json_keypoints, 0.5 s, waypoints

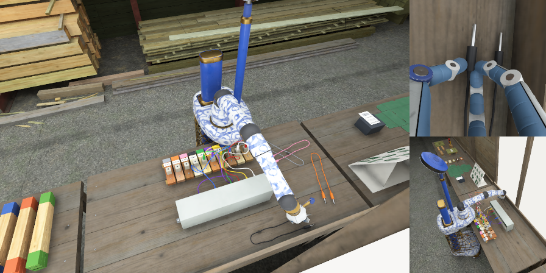R 736 160 30, 15 47 -87, 91 -40 -5, 7, tips 0 -24 146, 7 0 148, -3 -1 145. Base. Camera 925 -366 1092, -61 17 -77, 30 95 -3
{"arm": {"points": [717.4, 103.5, 134.0, 723.6, 165.0, 30.3, 748.1, 154.2, 28.9], "thumb": [0.0, -24.4, 145.8], "index": [7.3, -0.4, 147.7], "middle": [-2.5, -0.7, 144.6]}, "base": [0.0, 0.0, 0.000]}

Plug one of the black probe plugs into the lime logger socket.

{"arm": {"points": [696.2, 109.5, 180.9, 698.5, 169.8, 75.7, 729.8, 157.6, 74.8], "thumb": [0.0, -10.4, 141.0], "index": [-14.9, -8.8, 133.5], "middle": [14.4, -7.7, 133.7]}, "base": [-0.1, 0.0, 0.000]}
